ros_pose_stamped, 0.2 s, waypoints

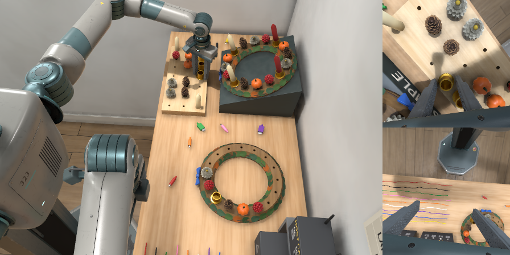R 412 -101 378, 0 0 -100, 0 100 0, 128. L 469 666 49, 0 0 -100, -89 46 0, 46. Base. Camera 578 -341 1091, -9 57 -82, 99 14 -1
right_pose: {position: {x: 0.4123, y: -0.1010, z: 0.3777}, orientation: {x: 0.000, y: -1.000, z: 0.001, w: 0.001}}
right_gripper: {position: 0.1280}
left_pose: {position: {x: 0.4689, y: 0.6663, z: 0.0494}, orientation: {x: 0.521, y: -0.854, z: 0.001, w: 0.001}}
left_gripper: {position: 0.0456}
base: {forward: 0.0000, left: 0.0000, turn_left: 0.000}

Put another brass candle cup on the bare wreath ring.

right_pose: {position: {x: 0.4123, y: -0.1009, z: 0.3777}, orientation: {x: 0.000, y: -1.000, z: 0.000, w: 0.001}}
left_pose: {position: {x: 0.4692, y: 0.6661, z: 0.0487}, orientation: {x: 0.521, y: -0.854, z: 0.002, w: 0.001}}
left_gripper: {position: 0.0000}
base: {forward: -0.0002, left: 0.0002, turn_left: 0.000}
